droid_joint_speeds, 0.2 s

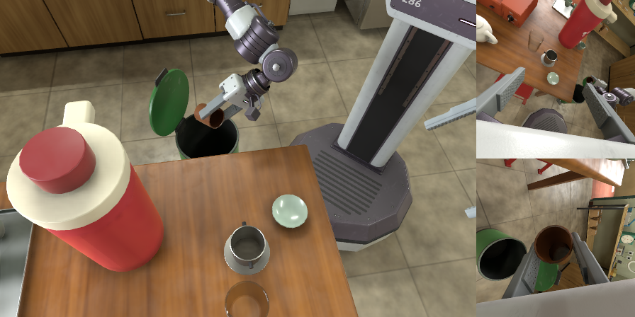R joints 45 60 -97 131 -9 -100 -145, 401 -346 736, 58 -49 -65, 58 -31 75, 49. L joints 103 60 -71 141 -64 -1 -32, 458 119 1067, 48 -57 -66, -57 -78 26, 104. Torso joints 650. Camera 778 24 1422, -41 -30 -86, -60 80 0

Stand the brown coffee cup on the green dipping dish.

[-0.03, -0.09, 0.35, 0.27, 0.50, 0.00, -0.17, 0.69, 0.00, 0.00, 0.00, 0.00, 0.00, 0.00, 0.00, 0.00, 0.000]
